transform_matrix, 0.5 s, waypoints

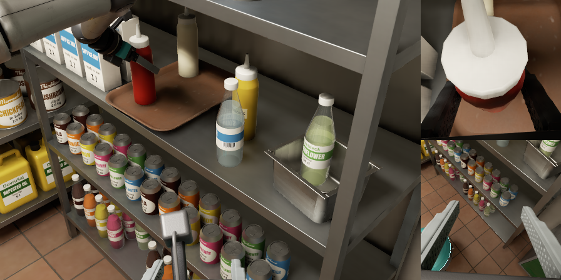R 399 -97 244, 2 82 -58, 100 0 3, 80. L 229 684 109, 46 55 -70, 77 -64 1, 60. Camera 421 -452 693, -1 81 -59, 100 1 0
right matrix: -0.022 1.000 0.017 0.399 0.578 -0.002 0.816 -0.097 0.816 0.028 -0.577 0.244; gripper: 0.080
left matrix: 0.441 0.769 0.462 0.229 0.542 -0.639 0.546 0.684 0.715 0.010 -0.699 0.109; gripper: 0.060

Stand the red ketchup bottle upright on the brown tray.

right matrix: -0.022 1.000 0.017 0.399 0.577 -0.002 0.816 -0.097 0.816 0.028 -0.577 0.244
left matrix: 0.438 0.774 0.458 0.229 0.544 -0.634 0.550 0.684 0.716 0.008 -0.698 0.105; gripper: 0.073
